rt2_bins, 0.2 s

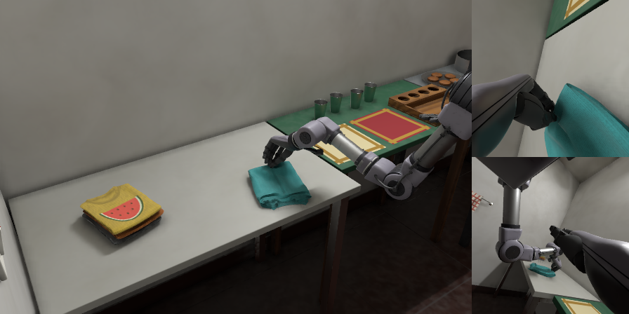R 166 -25 966, 30 70 -65, 47 49 74, 29, tips 55 104 74, 30 143 97, 5 154 102, -20 144 98, -44 122 85. L 616 294 849, 34 43 -84, -81 58 -3, 0, tips 13 -40 124, 21 -52 126, 5 -45 124, -11 -47 122, -28 -49 109. Base. Camera -206 1369 1703, 58 -62 -52, -74 -67 -2

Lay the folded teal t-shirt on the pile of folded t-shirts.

0 128 128 128 128 128 128 178 128 128 128 128 128 128 128 128 128 128 128 128 128 128 128 127 128 132 128 128 128 255 128 128 128 128 128 128 128 128 128 128 128 128 128 128 128 128 128 128
